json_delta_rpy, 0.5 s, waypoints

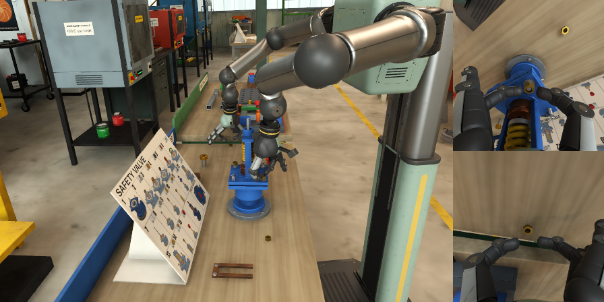R 469 -472 809, 1 -14 -99, 99 12 0, 27, tips 0 -23 129, 23 102 129, 0 21 131, -23 101 131. L 418 125 926, 9 -11 -99, 72 70 -1, 20, tips 0 21 129, 23 -88 141, 0 -17 130, -23 -87 141. Base. Camera 586 1058 1434, -6 -91 -40, -100 8 -4

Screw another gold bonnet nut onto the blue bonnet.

{"right": {"position": {"x": -0.2, "y": -0.2, "z": 0.0}, "grip": 0.22, "thumb": {"thumb_x": 0.0, "thumb_y": -0.8, "thumb_z": 0.0}, "index": {"index_x": 0.0, "index_y": -0.7, "index_z": 0.8}, "middle": {"middle_x": 0.0, "middle_y": -0.3, "middle_z": 0.0}, "ring": {"ring_x": 0.0, "ring_y": 2.3, "ring_z": -2.3}}, "left": {"position": {"x": -2.7, "y": 0.5, "z": 2.3}, "rotation": {"roll": -0.1, "pitch": 0.0, "yaw": 0.0}, "grip": 0.22, "thumb": {"thumb_x": 0.0, "thumb_y": 2.8, "thumb_z": 0.0}, "index": {"index_x": 0.0, "index_y": -11.7, "index_z": -9.6}, "middle": {"middle_x": 0.0, "middle_y": -6.2, "middle_z": 0.0}, "ring": {"ring_x": 0.0, "ring_y": -14.8, "ring_z": -11.7}}, "base": {"forward": 0.0, "left": -0.1, "turn_left": 0.0}}
